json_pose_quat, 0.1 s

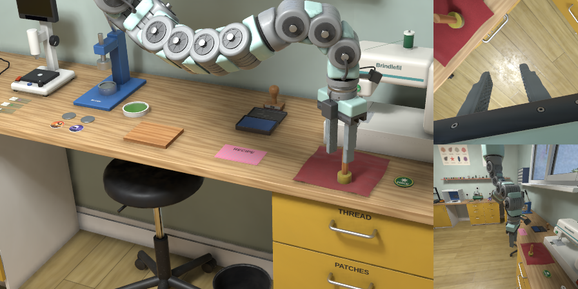R 672 92 168, 0 0 -100, 85 -53 0, 45. Camera 1068 -1290 996, -40 78 -49, 90 43 -5
{"arm": {"position": [0.672, 0.092, 0.168], "rotation": [0.002, 0.874, 0.486, 0.001], "gripper": 0.045}}

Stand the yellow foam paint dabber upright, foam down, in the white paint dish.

{"arm": {"position": [0.664, 0.126, 0.163], "rotation": [0.002, 0.836, 0.549, 0.001]}}
